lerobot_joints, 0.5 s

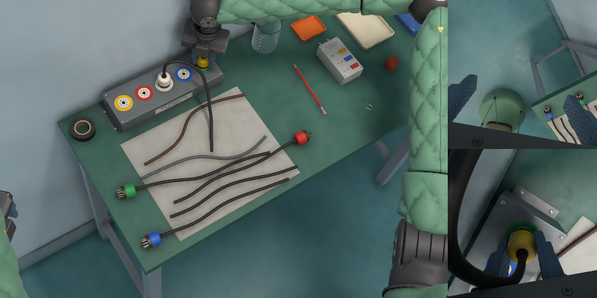R joints -14 109 5 102 106 -77 103, 643 -679 69, 0 1 -100, -100 0 0, 30. L joints 116 16 -98 70 -67 98 -125, 877 -34 317, 0 0 -100, 0 -100 0, 110. Torso joints 527. Camera 504 234 1424, 2 -45 -89, -97 -22 9
{"right_j1.pos": -13.5, "right_j2.pos": 108.6, "right_j3.pos": 4.8, "right_j4.pos": 102.2, "right_j5.pos": 106.2, "right_j6.pos": -76.9, "right_j7.pos": 103.2, "right_grip.pos": 28, "left_j1.pos": 115.8, "left_j2.pos": 15.8, "left_j3.pos": -97.6, "left_j4.pos": 70.3, "left_j5.pos": -66.8, "left_j6.pos": 97.6, "left_j7.pos": -125.4, "left_grip.pos": 100, "t1.pos": 527.3}

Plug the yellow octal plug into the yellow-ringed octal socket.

{"right_j1.pos": -10.7, "right_j2.pos": 110.3, "right_j3.pos": 6.0, "right_j4.pos": 101.0, "right_j5.pos": 108.7, "right_j6.pos": -80.7, "right_j7.pos": 102.3, "right_grip.pos": 0, "left_j1.pos": 115.6, "left_j2.pos": 15.6, "left_j3.pos": -97.6, "left_j4.pos": 70.2, "left_j5.pos": -66.9, "left_j6.pos": 97.6, "left_j7.pos": -125.4, "left_grip.pos": 100, "t1.pos": 528.0}
